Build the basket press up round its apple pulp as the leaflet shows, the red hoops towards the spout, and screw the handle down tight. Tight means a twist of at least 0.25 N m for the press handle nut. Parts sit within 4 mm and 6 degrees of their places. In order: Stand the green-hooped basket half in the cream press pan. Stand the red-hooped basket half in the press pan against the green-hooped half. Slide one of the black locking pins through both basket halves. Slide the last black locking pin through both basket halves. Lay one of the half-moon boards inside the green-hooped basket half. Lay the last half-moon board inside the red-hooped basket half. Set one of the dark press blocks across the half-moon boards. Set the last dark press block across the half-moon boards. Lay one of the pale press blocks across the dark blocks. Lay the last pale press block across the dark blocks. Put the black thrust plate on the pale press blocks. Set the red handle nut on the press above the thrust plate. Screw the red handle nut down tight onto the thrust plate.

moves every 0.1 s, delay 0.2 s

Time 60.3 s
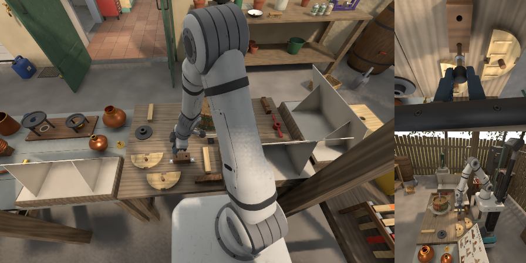C553 R472676355465594494518500402018e508534328 E495553

R499468499
R500468503500501500500
R502469511500502500500
R505471524499504500500
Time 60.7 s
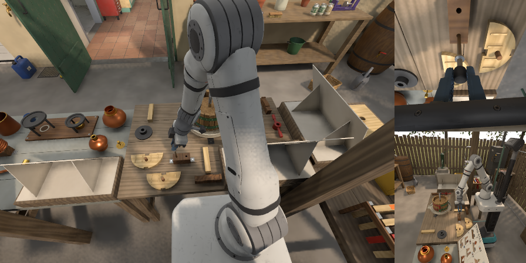C553 R471665355465594494518500402018e512526319 E495553

R508473538499506501500
R511474548500508501500
R512473552500508500500
R512472552500509500500
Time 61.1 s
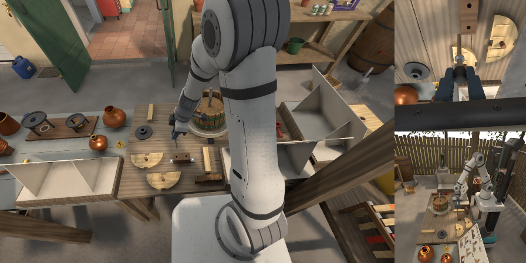C553 R473654364464593495512500401018e516524317 E495553

R511472552500509500500
R511473552501509501500
R511473552501508501500
R511473551500508500500
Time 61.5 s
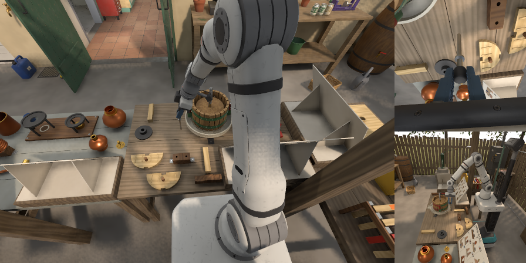C553 R478641389464593500498499400018e521526322 E495553

R511473550500508500500
R510481543500508500500
R510492532501506501500
R509504519
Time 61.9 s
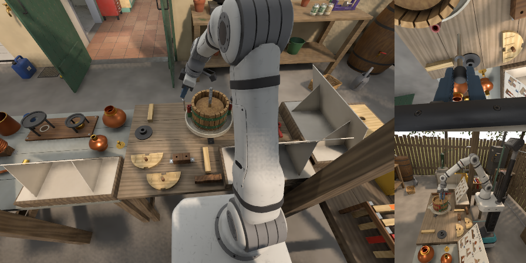C553 R483631410463593504487499401018e523531329 E495553

R508512508501501500500
R506513502
hold
hold
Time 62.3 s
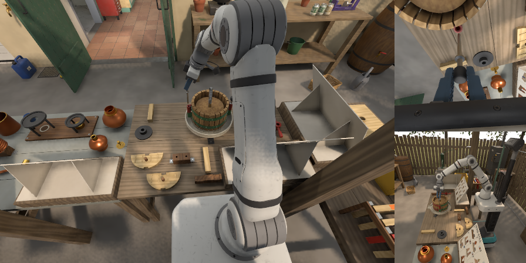C553 R486633417463593506483500402018e524534333 E495553

hold
hold
R500506500
R500512500
R500517500
